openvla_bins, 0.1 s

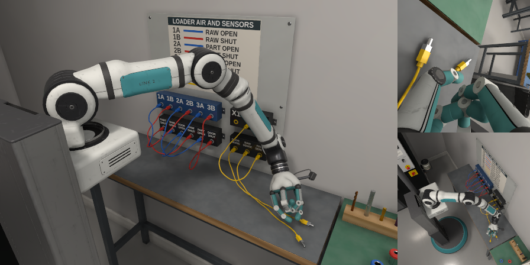R 311 278 974, 19 93 -32, -88 2 -47, 21, tips 0 -14 145, -14 4 120, 15 22 108, -8 12 147, 20 7 92. Base. Camera 1646, -4 -89 -46

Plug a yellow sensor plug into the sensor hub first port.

129 131 128 128 132 130 34 128 128 128 128 128 128 128 128 128 128 128 128 128 128 128 128 128 128
